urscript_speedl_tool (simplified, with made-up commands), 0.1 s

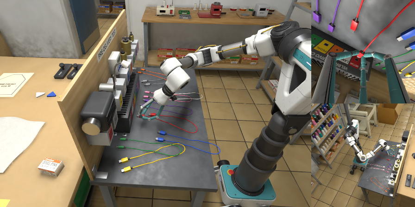R -61 684 710, -57 82 5, -7 1 -100, 9, tips 0 -20 198, 4 5 197, -6 4 198. Base. Camera 740, 0 64 77, 100 -1 0

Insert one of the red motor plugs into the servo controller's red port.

speedl(in_tool([-0.045, 0.005, 0.027, 0.00, 0.00, 0.00]), a=5)
rq_move(255)
set_thumb([0.000, 0.000, 0.000])
set_index([0.000, 0.000, 0.000])
set_middle([0.000, 0.000, 0.000])
set_base([0.000, 0.000, 0.00])
